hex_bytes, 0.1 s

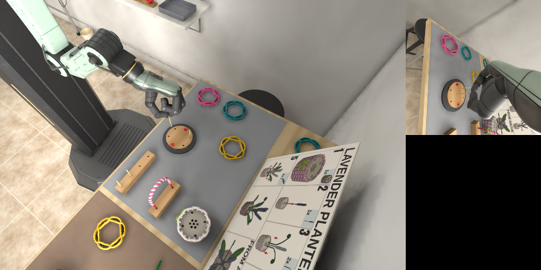R -116 599 416, 8 89 -45, 98 1 19, 0, tips 22 46 129, 25 63 131, 8 53 78, -13 51 69. Camera 700, -2 86 51, 100 2 0

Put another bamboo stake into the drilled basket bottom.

82A816842800800800FED800800800800800800800800800800800800
